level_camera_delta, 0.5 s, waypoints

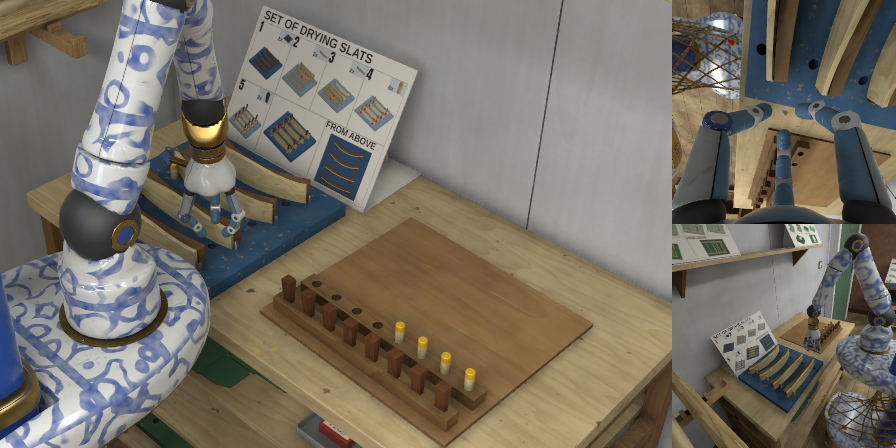R -196 1113 1467, 2 100 1, 85 -2 52, 32, tips 0 -24 146, 21 12 146, -21 12 146. Base. Camera 1240, 1 60 80, 100 -2 0

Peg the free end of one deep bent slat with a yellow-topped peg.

R669500397498510503499t500500500i501500500m500500500 B500500500
